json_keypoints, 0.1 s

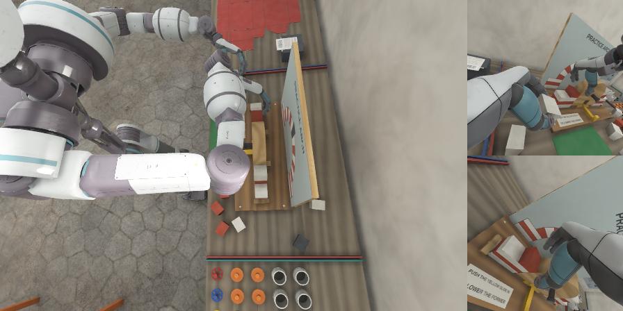R 556 147 175, 4 -50 -86, 100 -1 5, 75, tips 21 10 153, 30 105 155, 5 106 155. L 466 373 152, 0 -83 -55, -100 5 -8, 49, tips 21 -22 153, 30 -91 155, 5 -91 155. Base. Camera 557 -330 1024, -10 30 -95, 99 -2 -11
{"right": {"points": [551.6, 207.5, 278.5, 509.0, 147.7, 172.4, 603.7, 146.9, 177.2], "thumb": [21.0, 10.2, 153.4], "index": [29.8, 105.0, 155.0], "middle": [5.4, 105.7, 154.5]}, "left": {"points": [465.4, 472.4, 218.3, 431.6, 374.2, 149.2, 499.8, 370.8, 154.5], "thumb": [21.2, -22.1, 153.2], "index": [29.8, -90.8, 154.8], "middle": [5.5, -91.3, 154.7]}, "base": [0.0, 0.0, 0.000]}

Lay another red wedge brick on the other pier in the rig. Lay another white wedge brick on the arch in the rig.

{"right": {"points": [516.1, 162.9, 308.7, 481.4, 102.7, 199.9, 573.9, 123.9, 200.1], "thumb": [20.9, 10.3, 153.4], "index": [29.8, 105.3, 155.0], "middle": [5.4, 106.1, 154.5]}, "left": {"points": [515.0, 448.1, 223.4, 484.2, 349.9, 156.1, 537.6, 346.8, 157.5], "thumb": [23.1, -41.9, 149.3], "index": [29.7, -78.5, 152.6], "middle": [5.7, -83.9, 152.8]}}
